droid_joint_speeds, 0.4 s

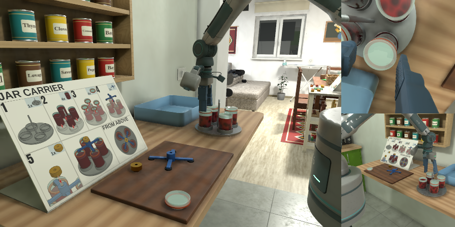R joints 35 49 88 0 43 -27, 537 -356 111, -1 0 -100, 14 99 0, 67. Torso joints 344. Base. Camera 346 700 361, 29 -92 -25, -95 -30 0

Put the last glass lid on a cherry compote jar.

[-0.24, -0.27, 0.41, 0.00, -0.14, 0.24, 0.26, 0.000, 0.000, 0.000, 0.000]
